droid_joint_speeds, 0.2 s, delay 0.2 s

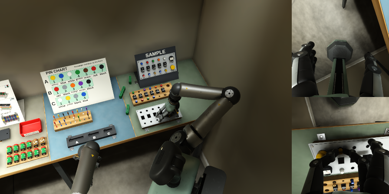R joints 47 135 -52 136 -66 24 66, 223 -511 901, 7 5 -100, 75 65 9, 7, tips 0 -12 144, 23 77 145, 0 12 146, -23 83 143. L joints 127 12 -112 102 -70 33 -92, 484 22 947, 0 0 -100, 0 -100 0, 126, tips 0 76 145, 23 -74 147, 0 -74 147, -23 -74 147. Torso joints 594. Base. Camera 4 425 2385, 23 -55 -80, -92 -38 0

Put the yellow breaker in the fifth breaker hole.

[0.00, 0.01, -0.01, 0.00, 0.00, 0.00, 0.00, 0.94, 0.000, -0.079, 0.033, 0.000, 0.000, 0.000, 0.000, 0.119, 0.053, 0.000, 0.000, 0.000, 0.00, 0.00, 0.00, 0.00, 0.00, 0.00, 0.00, 0.00, 0.000, 0.000, 0.000, 0.000, 0.000, 0.000, 0.000, 0.000, 0.000, 0.000, 0.000, 0.000, 0.000, 0.000, 0.000, 0.00]
